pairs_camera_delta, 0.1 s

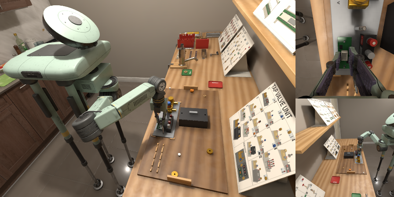R 74 125 937, 13 79 60, 95 7 -29, 20. Base. Camera 727, -12 -79 -60

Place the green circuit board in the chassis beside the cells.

grip=+11 | base forward=+0 left=+0 turn_left=+0.0
